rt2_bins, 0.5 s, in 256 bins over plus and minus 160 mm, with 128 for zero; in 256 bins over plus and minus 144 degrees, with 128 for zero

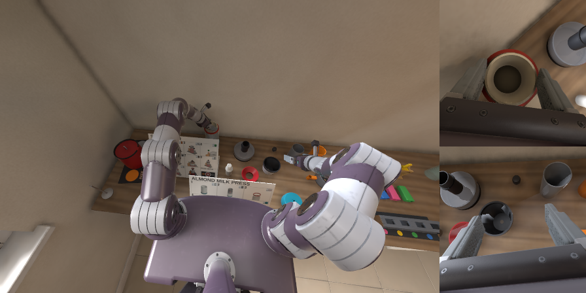R 434 -358 254, 63 11 -77, 18 -98 0, 94. L 652 127 209, 36 -46 -81, -79 -61 -1, 77. Base. Camera 13 7 947, 54 6 -84, 10 -99 0

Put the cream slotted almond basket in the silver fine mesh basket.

0 128 128 128 128 128 128 0 127 128 128 128 128 128 1 128 128 128
